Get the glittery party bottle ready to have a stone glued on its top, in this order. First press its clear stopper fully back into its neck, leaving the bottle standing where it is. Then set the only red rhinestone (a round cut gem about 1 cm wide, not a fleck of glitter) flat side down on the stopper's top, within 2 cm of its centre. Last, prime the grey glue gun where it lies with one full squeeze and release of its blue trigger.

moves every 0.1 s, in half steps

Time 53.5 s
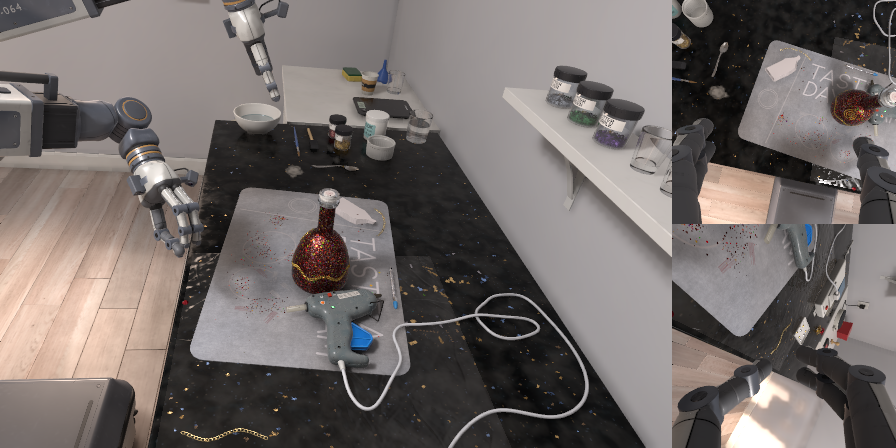C535 R448633418552556435555420475022t500480646i512519647m488519647e400592440 L474587497536593511525502403126t500575646i512426647m488426647e429538486

R499512498e502514499 L499510498e500512500
R499526498e502528499 L499526498e500528500
R500538500e501540502 L499540498e500542500
R500548500e501548502 L500548500e500550500
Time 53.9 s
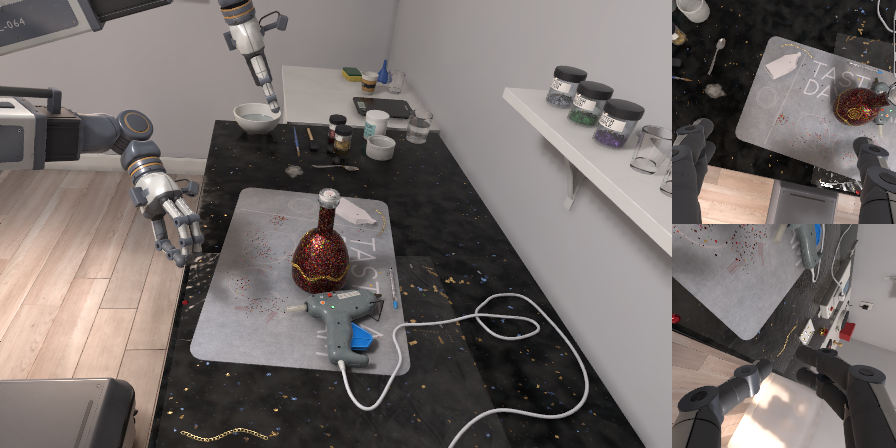C535 R448640418551556435555420475022t500480646i512519647m488519647e400598440 L474594497536593511525502403126t500575646i512426647m488426647e429543485

R499552498e500552500 L498550501e500552500
R499548498e500548500 L497546499e498548501
R499542498e500542500 L499540498e499544498
R497540499e500542500 L499540498e500544500
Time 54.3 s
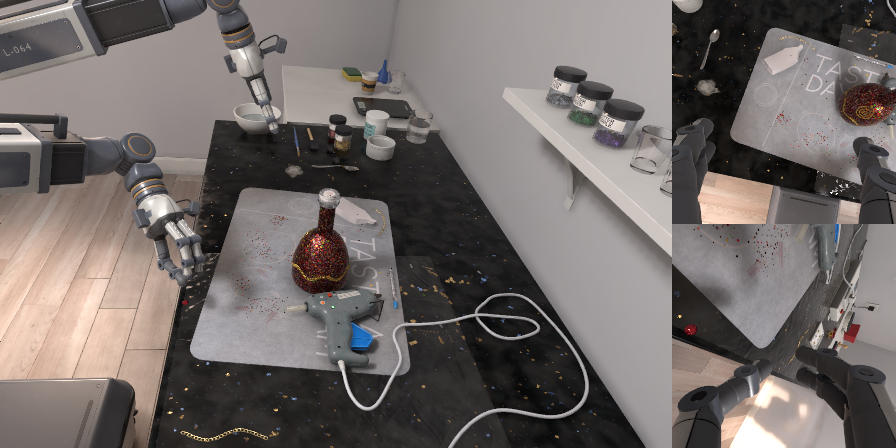C535 R448651418552556435555420475022t500480646i512519647m488519647e400608440 L474604497536593511525502403126t500575646i512426647m488426647e429554486

R497540499e500542500 L497540499e500544500
R500542500e501544502 L497542499e497546499
R500542500e501544502 L499542498e500544500
R499538498e500540500 L499538498e500540500
